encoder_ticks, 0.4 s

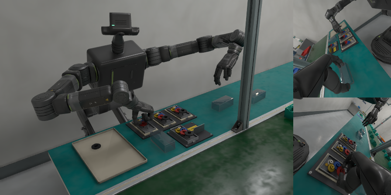R joints 107 47 -81 111 108 -64 -29, 478 -84 27, 0 0 -100, 0 100 0, 7, tips 17 30 106, 18 61 108, 7 44 66, -10 41 59, -22 40 52. L joints 127 73 -90 86 128 -91 -62, 502 380 121, 0 0 -100, -17 99 0, 59, tips 15 -10 125, 24 -84 125, 6 -84 125, -10 -40 66, -21 -39 60. Torso joints 90. Base. Camera 1400 -604 661, -78 46 -43, 54 84 -7
3265,2582,1121,3309,3279,1317,1715,7,17,30,106,18,61,108,7,44,66,-10,41,59,-22,40,52,3491,2881,1022,3022,3502,1017,1344,59,15,-10,125,24,-84,125,6,-84,125,-10,-40,66,-21,-39,60,90,0,0,2048

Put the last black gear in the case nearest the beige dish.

3268,2583,1124,3308,3283,1312,1715,7,17,31,106,18,62,108,7,44,72,-10,40,65,-21,40,57,3491,2881,1022,3023,3502,1017,1344,60,15,-9,125,24,-84,125,6,-84,125,-10,-40,66,-21,-39,60,90,0,0,2048
